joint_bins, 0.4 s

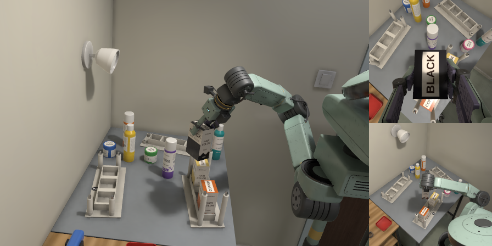R joints 92 111 -49 120 -81 110 85, 574 -214 308, 32 -40 -86, -79 -61 -1, 49. Torso joints 602. Base. Camera 657 790 800, -2 -90 -43, -99 -3 11

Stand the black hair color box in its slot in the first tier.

138 131 107 152 131 130 196 100 128 128 128 128
